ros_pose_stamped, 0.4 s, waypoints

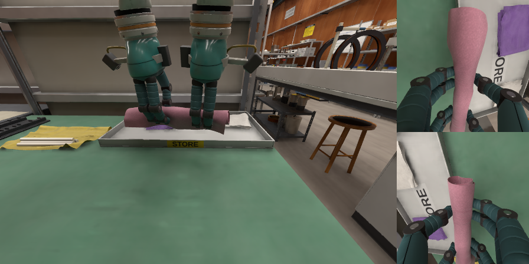R 492 -15 106, 25 2 -97, -95 20 -24, 22, tips 0 -22 145, 12 18 147, -12 18 146. L 513 79 108, 22 -11 -97, 96 -17 24, 23, tips 0 23 146, 12 -16 147, -12 -18 147. Base. Head 0 26. Camera 200 0 212, 90 0 -44, 0 -100 0
right_pose: {position: {x: 0.4918, y: -0.0150, z: 0.1063}, orientation: {x: -0.627, y: 0.768, z: -0.073, w: 0.104}}
right_gripper: {position: 0.0224}
right_thumb: {thumb_x: 0.0000, thumb_y: -0.0217, thumb_z: 0.1449}
right_index: {index_x: 0.0115, index_y: 0.0177, index_z: 0.1468}
right_middle: {middle_x: -0.0115, middle_y: 0.0179, middle_z: 0.1465}
left_pose: {position: {x: 0.5127, y: 0.0790, z: 0.1079}, orientation: {x: 0.764, y: 0.633, z: 0.052, w: 0.114}}
left_gripper: {position: 0.0225}
left_thumb: {thumb_x: 0.0000, thumb_y: 0.0229, thumb_z: 0.1460}
left_index: {index_x: 0.0115, index_y: -0.0156, index_z: 0.1473}
left_middle: {middle_x: -0.0115, middle_y: -0.0179, middle_z: 0.1469}
base: {forward: 0.0000, left: 0.0000, turn_left: 0.000}
head: {pan: -0.002, tilt: 0.451}

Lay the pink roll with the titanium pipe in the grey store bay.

right_pose: {position: {x: 0.4919, y: -0.0153, z: 0.1061}, orientation: {x: -0.627, y: 0.768, z: -0.073, w: 0.104}}
right_gripper: {position: 0.0075}
right_thumb: {thumb_x: 0.0000, thumb_y: -0.0108, thumb_z: 0.1413}
right_index: {index_x: 0.0115, index_y: 0.0081, index_z: 0.1430}
right_middle: {middle_x: -0.0115, middle_y: 0.0089, middle_z: 0.1435}
left_pose: {position: {x: 0.5130, y: 0.0788, z: 0.1080}, orientation: {x: 0.763, y: 0.634, z: 0.052, w: 0.114}}
left_gripper: {position: 0.0080}
left_thumb: {thumb_x: 0.0000, thumb_y: 0.0105, thumb_z: 0.1421}
left_index: {index_x: 0.0115, index_y: -0.0050, index_z: 0.1436}
left_middle: {middle_x: -0.0115, middle_y: -0.0088, middle_z: 0.1439}
base: {forward: 0.0000, left: -0.0188, turn_left: 0.000}
